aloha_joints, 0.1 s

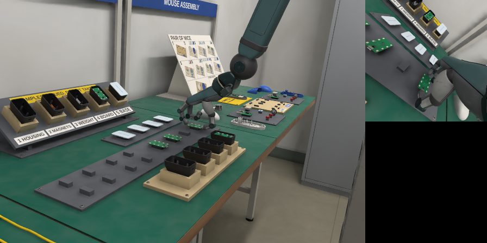R joints 90 62 99 -21 0, 75 -589 9, 0 -4 -100, 0 -100 4, 33, tips 15 14 109, 15 81 110, 7 43 74. Torso joints 730. Base. Camera 977 -168 310, -85 -44 -28, -48 87 8
[1.571, 1.091, 1.728, -0.366, -0.004, 0.35, 0.015, 0.014, 0.109, 0.015, 0.081, 0.110, 0.007, 0.043, 0.074, 0.730, 0.000, 0.000, 0.000]

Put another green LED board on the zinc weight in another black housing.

[1.571, 1.091, 1.728, -0.367, -0.004, 0.30, 0.016, 0.019, 0.106, 0.016, 0.076, 0.107, 0.007, 0.043, 0.074, 0.730, 0.000, 0.000, 0.000]
